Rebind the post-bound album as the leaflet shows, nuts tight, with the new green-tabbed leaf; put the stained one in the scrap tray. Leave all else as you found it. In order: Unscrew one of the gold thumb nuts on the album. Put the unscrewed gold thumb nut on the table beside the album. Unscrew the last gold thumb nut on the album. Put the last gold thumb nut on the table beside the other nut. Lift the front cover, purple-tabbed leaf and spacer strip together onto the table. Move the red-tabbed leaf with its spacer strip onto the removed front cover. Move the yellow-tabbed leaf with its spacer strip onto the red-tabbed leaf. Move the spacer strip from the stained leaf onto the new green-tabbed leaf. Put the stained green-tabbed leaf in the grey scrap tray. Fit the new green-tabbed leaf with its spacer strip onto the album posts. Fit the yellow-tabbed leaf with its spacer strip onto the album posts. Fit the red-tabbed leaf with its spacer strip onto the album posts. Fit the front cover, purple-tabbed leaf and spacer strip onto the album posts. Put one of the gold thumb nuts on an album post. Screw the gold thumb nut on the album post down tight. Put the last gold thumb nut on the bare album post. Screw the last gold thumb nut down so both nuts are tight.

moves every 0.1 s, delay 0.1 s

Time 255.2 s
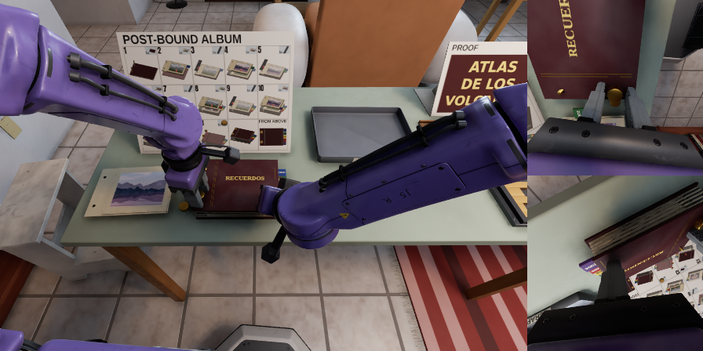C553 R501623329478576561405468505000e569520283 L461624329500600500474500404033e443508275 E504553

L500500501500578501500
L500500501500578501500e456511514
L501500501500578500500
L500501501500578500500
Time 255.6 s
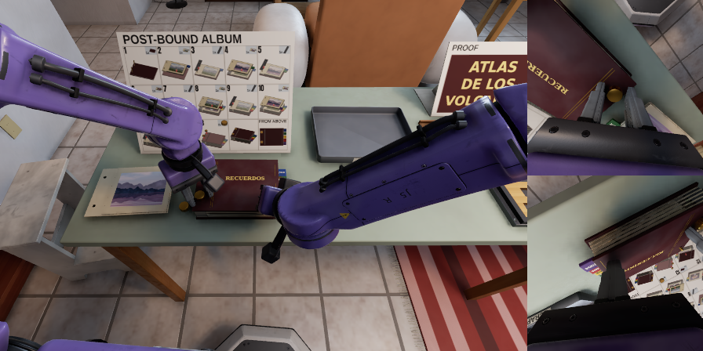C553 R501623329478576561405468505000e569520283 L461624329500600500412500452033e431510279 E504553

L500500501500578500500
L500501501500578500500e457522514
L500500501500578500500
L500500501500578500500
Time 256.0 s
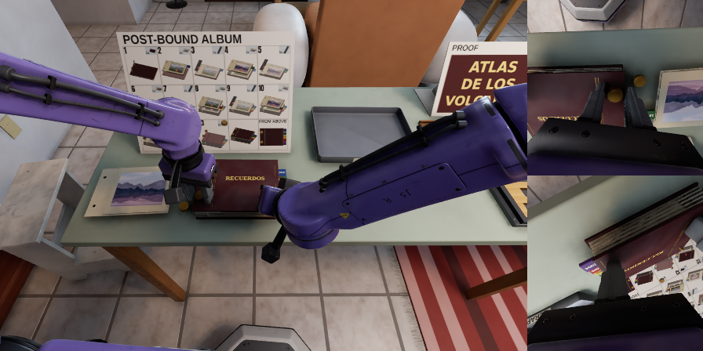C553 R501623329478576561405468505000e569520283 L462625329500600500405500531033e418515283 E504553

L499500501500578500500e462529512
L500500501500578500500
L500501501500578500500
L500501501501578500500e471531509
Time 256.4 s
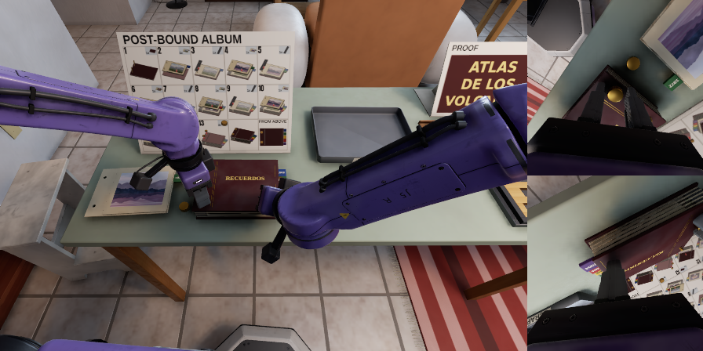C553 R501623329478576561405468505000e569520283 L462624329500600500458500591033e406524287 E504553

L500501501501579500500
L500500500500579500500
L500500501500579500500e479529507
L500500501500578500500
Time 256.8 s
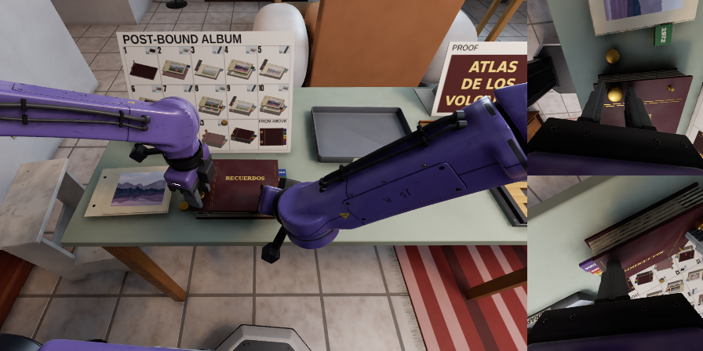C553 R501623329478576561405468505000e569520283 L462624329500600500537500593033e398532290 E504553

L500500501500578500500
L500500500500578500500e485527505
L500501500500579500500
L500501500500579500500
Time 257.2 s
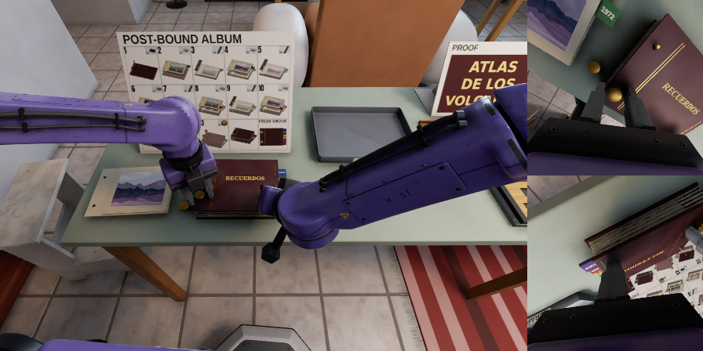C553 R501623329478576561405468505000e569520283 L462624329500600500593500537033e393540291 E504553

L499501501500576500500
L500500501500563500500
L500499501500546500500
L500499501500528500500
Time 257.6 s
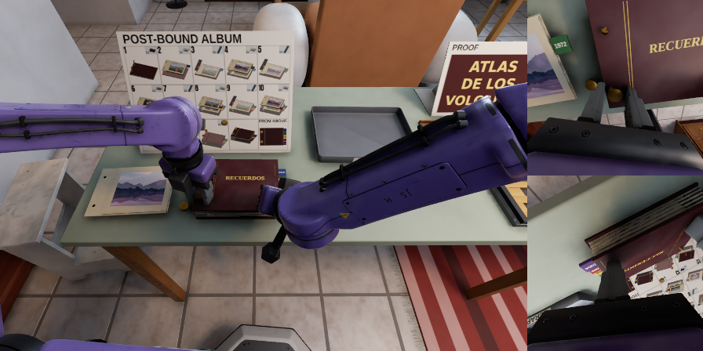C553 R501623329478576561405468505000e569520282 L461624329500600500592500460033e390547293 E504553

hold
hold
L500500500500502500480
hold
